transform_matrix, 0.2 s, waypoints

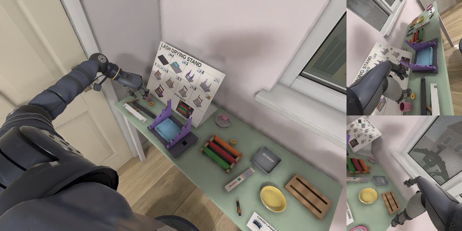R 378 -329 228, 32 12 -94, 88 32 34, 96, tips 15 -12 123, 24 105 125, 7 107 126, -10 40 65, -21 39 60. L 488 477 159, 22 -5 -98, -37 92 -13, 32, tips 15 -24 125, 24 -70 126, 7 -70 125, -10 -40 66, -21 -39 59. Base. Head 33 51. Camera 113 41 702, 52 34 -78, 54 -84 0
right matrix: -0.342 0.883 0.322 0.378 0.940 0.321 0.118 -0.329 0.001 0.343 -0.939 0.228; gripper: 0.096; thumb: 0.015 -0.012 0.123; index: 0.024 0.105 0.125; middle: 0.007 0.107 0.126; ring: -0.010 0.040 0.065; little: -0.021 0.039 0.060
left matrix: -0.903 -0.372 0.216 0.488 -0.390 0.920 -0.047 0.477 -0.181 -0.126 -0.975 0.159; gripper: 0.032; thumb: 0.015 -0.024 0.125; index: 0.024 -0.070 0.126; middle: 0.007 -0.070 0.125; ring: -0.010 -0.040 0.066; little: -0.021 -0.039 0.059
base: 0.000 0.000 0.000
head: 0.575 0.898

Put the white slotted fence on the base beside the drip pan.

right matrix: -0.355 0.878 0.321 0.378 0.935 0.333 0.122 -0.329 0.001 0.343 -0.939 0.229; thumb: 0.014 -0.012 0.123; little: -0.021 0.039 0.059
left matrix: -0.670 -0.718 0.192 0.489 -0.731 0.682 -0.003 0.526 -0.129 -0.142 -0.981 0.125
base: 0.000 0.000 0.001
head: 0.572 0.899
